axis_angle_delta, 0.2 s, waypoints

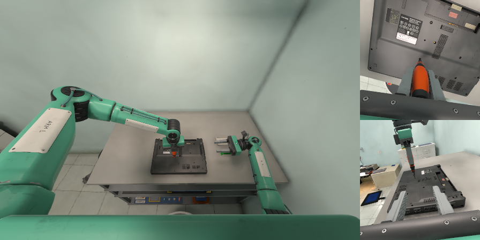R 525 -229 119, 0 99 -12, 100 0 0, 50. L 489 33 122, 0 1 -100, 13 -99 -1, 26. Base. Head 0 46. Camera 135 -1 756, 69 0 -72, 0 -100 0

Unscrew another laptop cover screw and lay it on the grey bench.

right position: 0.0 0.0 0.0
left position: 0.0 0.1 -0.5; rotation: -0.01 0.00 1.00 31.2; gripper: 0.0
base: 0.0 0.0 0.0
